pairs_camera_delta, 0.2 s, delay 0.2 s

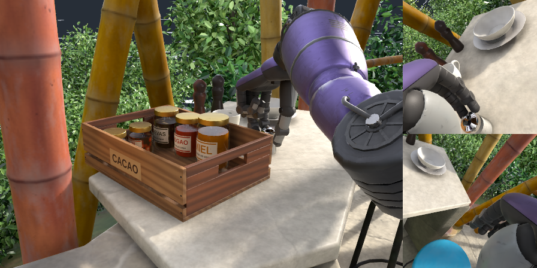R 715 -149 943, -2 95 32, -27 -32 91, 168, tips 26 -18 216, 37 182 218, 7 183 219, -22 184 213, -49 181 180. L 196 -2 1040, -1 95 32, 43 30 -85, 51, tips 26 -43 217, 42 -120 220, 11 -120 220, -17 -70 115, -38 -68 104. Camera 392, 1 -95 -32

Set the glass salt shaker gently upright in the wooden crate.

L: position x=+1 y=+2 z=+1 grip=-14 thumb thumb_x=+0 thumb_y=-8 thumb_z=+0 index index_x=+0 index_y=+11 index_z=-1 middle middle_x=+0 middle_y=+4 middle_z=-1 ring ring_x=+0 ring_y=+0 ring_z=+0 little little_x=+1 little_y=+0 little_z=-1
